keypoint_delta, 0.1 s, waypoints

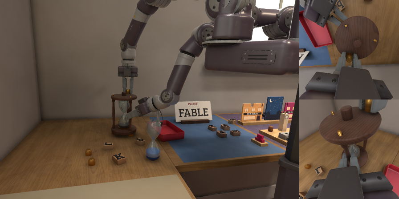R -82 259 858, -76 50 41, 47 0 88, 12. L -104 157 943, 0 100 0, -100 0 2, 23. Base. Camera 365, 1 21 98, 100 -3 0

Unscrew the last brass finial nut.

R500501500505500511494500490 L500500501524500489474500510 B500500500
